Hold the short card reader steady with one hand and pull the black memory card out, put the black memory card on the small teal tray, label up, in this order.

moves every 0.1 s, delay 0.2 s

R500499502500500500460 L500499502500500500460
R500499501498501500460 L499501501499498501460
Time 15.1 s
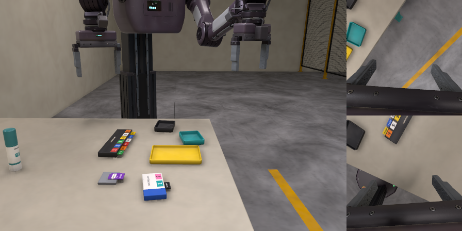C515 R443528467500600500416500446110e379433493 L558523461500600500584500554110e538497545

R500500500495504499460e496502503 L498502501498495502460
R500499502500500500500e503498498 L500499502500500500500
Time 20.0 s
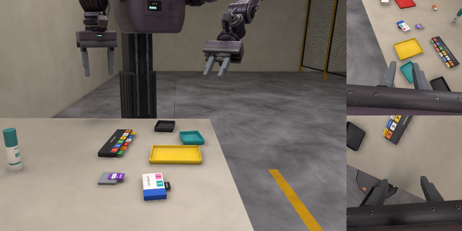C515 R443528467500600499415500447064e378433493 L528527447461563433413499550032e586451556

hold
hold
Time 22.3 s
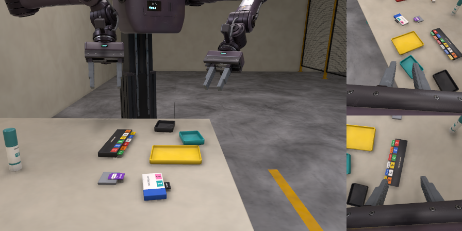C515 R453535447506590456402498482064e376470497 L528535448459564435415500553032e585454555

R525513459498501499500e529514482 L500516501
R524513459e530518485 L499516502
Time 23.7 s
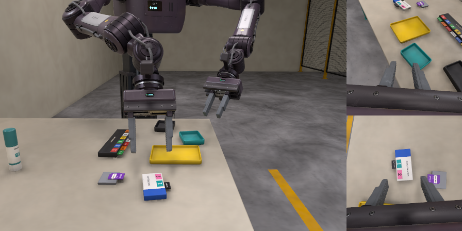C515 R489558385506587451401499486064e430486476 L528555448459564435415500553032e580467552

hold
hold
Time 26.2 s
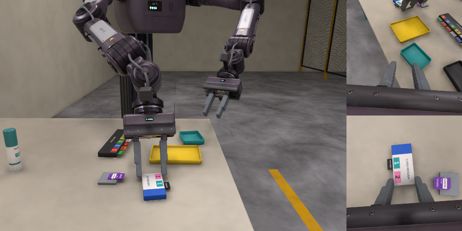C515 R488570383507587451401500486041e437488478 L528555448459564435415500553032e580467552

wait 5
R499492503
R499484503
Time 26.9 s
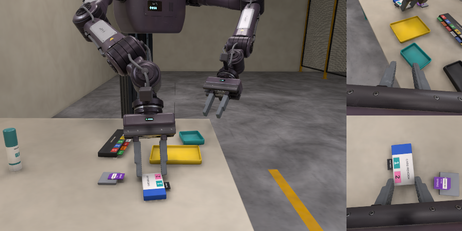C515 R488570383507587451401500486041e437488478 L528555448459564435415500553032e580467552

R501474507500497500500
R505468515500492500500e480494497
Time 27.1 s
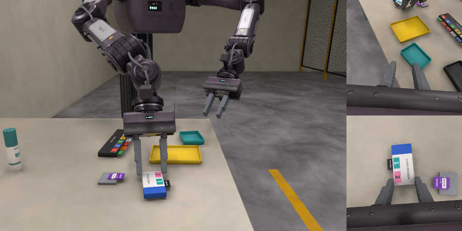C515 R488568383507587451401500486041e436488478 L528555448459564435415500553032e580467552

R510473528500485500500e473496499
R515483541500478500500
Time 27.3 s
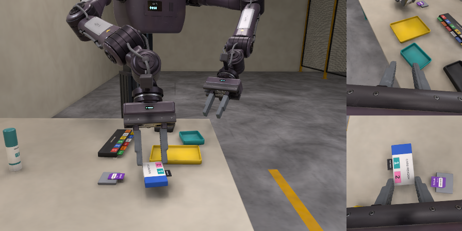C515 R489562385509587451402500482041e433488477 L528555448459564435415500553032e580467552

R517491547500475500500 L499499499500499499500
R517495549501474500500 L496498494
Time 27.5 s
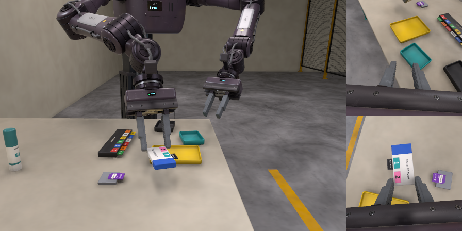C515 R492557392515586452405500469041e426487477 L528555448459564435415500553032e580467552

R517496549501474500500 L492496488
R517496548500474500500 L489496483
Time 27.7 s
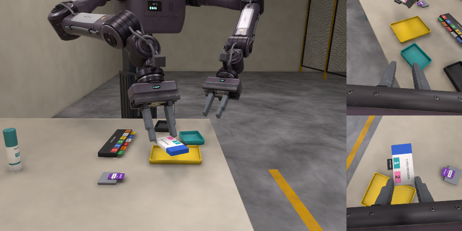C515 R495555402524586456412500452041e418488479 L528555447460565435415500552032e580467552

R516496546500475500500 L487495480
R515497542501478500500 L487495481
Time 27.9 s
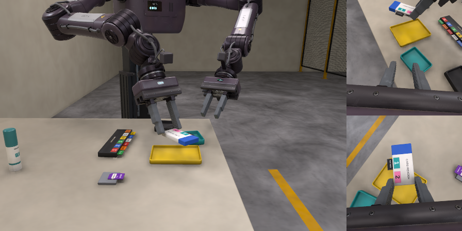C515 R499554413532587462424500435041e413488480 L526554444460565435415500552032e577467550

R511497531501484500500 L490495486
R506498519500490500500 L495497493
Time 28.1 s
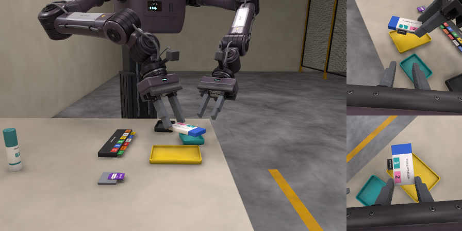C515 R502553422539587468437500423041e410487481 L523553439460565435415500552032e573468546

R503499510 L499498498
hold
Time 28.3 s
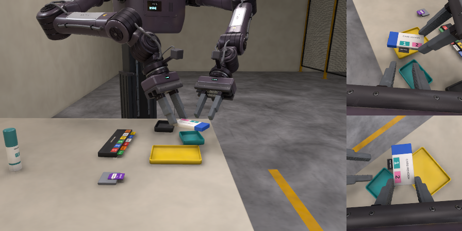C515 R504553428542587473445500416041e409487481 L521553436460565435415500552032e570468544

hold
hold
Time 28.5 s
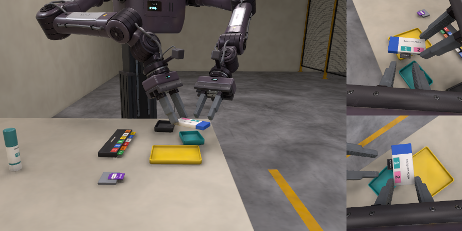C515 R505553429542587474447500415041e408487482 L520553435460565435415500552032e569468543

hold
R500498501
R500498500
L500499502
hold
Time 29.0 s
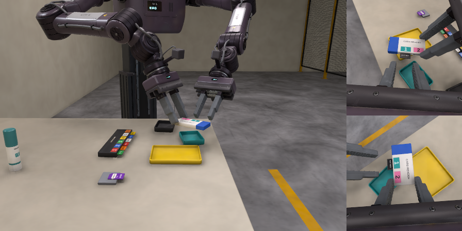C515 R505553429542587474447500415041e408487482 L520553435460565435415500552032e569468543

hold
L498499498
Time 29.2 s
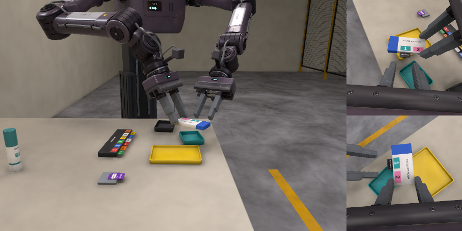C515 R505553429542587474447500415041e408487482 L520553435460565435415500552032e569468543

R500499501 L495499494499500500500
L492498490
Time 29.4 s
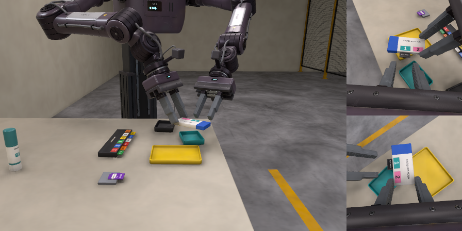C515 R505553429542587474447500415041e408487482 L520553435460565435415500552032e569468543

L492498489
L494498491
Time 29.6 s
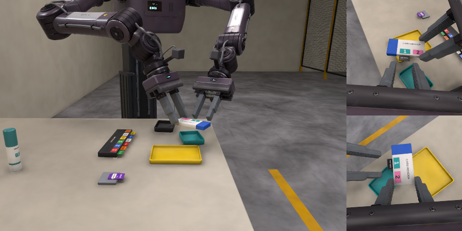C515 R505553429542587474447500415041e408487482 L519553433460564435415501552032e567469542

L496498494
L498498498
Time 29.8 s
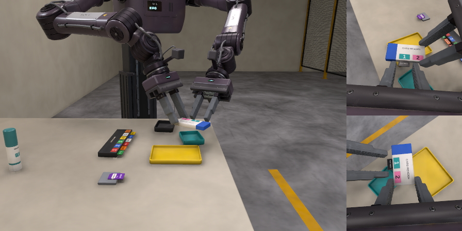C515 R505553428542587474447500415041e408487482 L517553430460564435415501552032e564470540

hold
hold
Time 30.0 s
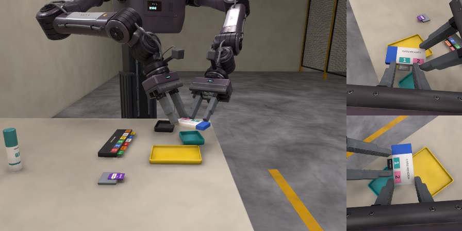C515 R505553428542587474447500415041e408487482 L516552429460564435415501552032e562470539

L501499502500500500481
hold
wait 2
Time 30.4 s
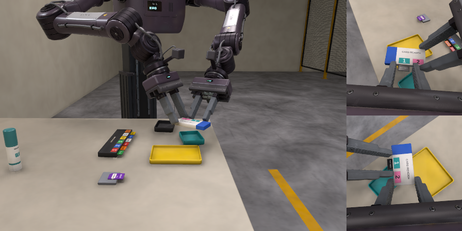C515 R505553429542587474447500415041e408487481 L516552429460564435415501552032e562470539

hold
hold
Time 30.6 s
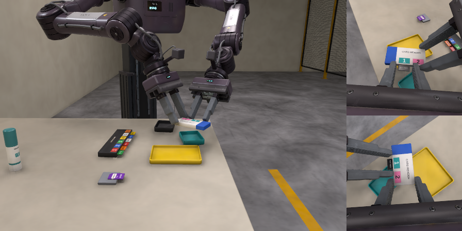C515 R505553429542587474447500415041e408487481 L516552429460564435415501552029e562470539

hold
hold
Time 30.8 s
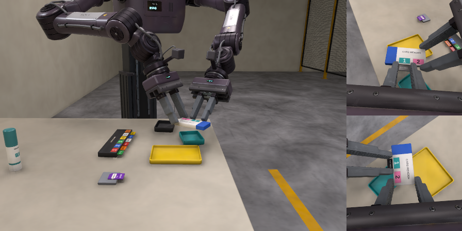C515 R505553429542587474447500415041e408487482 L516552429460564435415501552023e562470539

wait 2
L501498504
L503499507
R500499501500500500500 L504499509
L506499511
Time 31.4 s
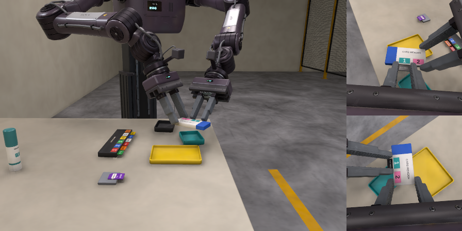C515 R505553429543587474447501415041e408487482 L516552429461564434415501552023e562470539

L507499512
L507499512
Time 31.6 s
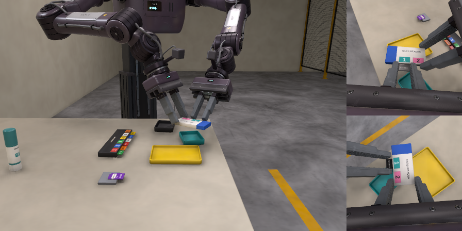C515 R505553429543587475448501415041e408487482 L517552430461564434415501552023e564470540

L506499511
L505499510
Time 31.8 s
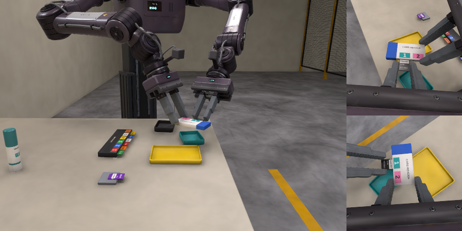C515 R505553429543587474447501415041e408487481 L519552432460564434415501552023e566469542

L503499507
hold
